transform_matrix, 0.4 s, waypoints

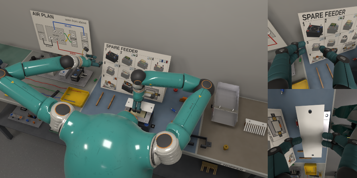R 304 -31 1028, 4 0 -100, -100 -2 -4, 49, tips 0 -35 132, 12 31 131, -12 31 131. L 481 292 1102, 77 -27 -58, -33 -94 0, 38, tips 0 28 146, 12 -27 147, -12 -27 147. Base. Camera -389 -274 2054, 59 23 -77, 33 -94 -3
right matrix: 0.020 -0.999 0.043 0.304 -1.000 -0.020 -0.005 -0.031 0.006 -0.043 -0.999 1.028; gripper: 0.049; thumb: 0.000 -0.035 0.132; index: 0.012 0.031 0.131; middle: -0.012 0.031 0.131
left matrix: 0.547 -0.332 0.768 0.481 -0.193 -0.943 -0.270 0.292 0.814 -0.001 -0.580 1.102; gripper: 0.038; thumb: 0.000 0.028 0.146; index: 0.012 -0.027 0.147; middle: -0.012 -0.027 0.147
base: 0.000 0.000 0.000

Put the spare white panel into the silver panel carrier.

right matrix: 0.020 -0.999 0.039 0.296 -1.000 -0.020 -0.001 -0.020 0.002 -0.039 -0.999 0.999; gripper: 0.034; thumb: 0.000 -0.025 0.129; index: 0.012 0.024 0.129; middle: -0.012 0.024 0.129
left matrix: 0.547 -0.333 0.768 0.481 -0.193 -0.943 -0.271 0.292 0.815 0.000 -0.580 1.102; thumb: 0.000 0.029 0.145; middle: -0.012 -0.026 0.146
